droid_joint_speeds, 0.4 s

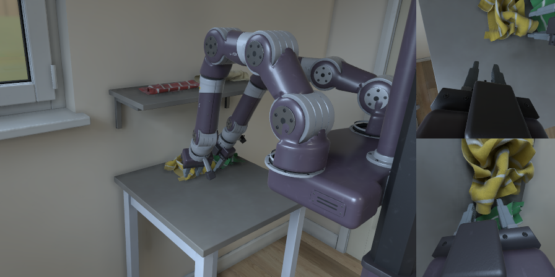R joints -11 76 3 76 29 -5 -114, 624 -88 812, 49 5 -87, 87 9 49, 49. L joints -5 42 37 95 -20 -29 4, 516 109 871, 54 -22 -81, -38 -93 0, 31. Torso joints 779. Base. Camera -332 803 1407, 70 -63 -35, -66 -75 5

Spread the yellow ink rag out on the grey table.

[0.01, 0.06, -0.05, -0.03, 0.06, 0.02, -0.07, 0.48, 0.00, 0.00, 0.00, 0.00, 0.00, 0.00, 0.00, 0.67, 0.000, 0.000, 0.000, 0.000]
